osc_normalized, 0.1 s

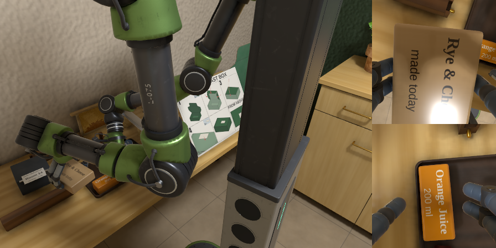R 439 91 90, 9 45 -89, 98 -19 0, 64, tips 0 -41 146, 12 40 146, -12 40 147. L 411 233 192, 20 0 -98, 0 -100 0, 79, tips 0 48 145, 12 -48 147, -12 -48 147. Base. Camera -230 530 794, 47 -68 -56, -82 -57 0

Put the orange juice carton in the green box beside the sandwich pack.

[0.000, -0.002, -0.049, 0.000, 0.000, 0.000, -0.01, 0.000, 0.000, 0.000, 0.000, 0.000, 0.000, 0.000, 0.000, 0.000, 0.000, 0.000, 0.000, 0.000, 0.000, 0.000, -0.01, 0.000, 0.000, 0.000, 0.000, 0.000, 0.000, 0.000, 0.000, 0.000, 0.000, 0.000, 0.000]
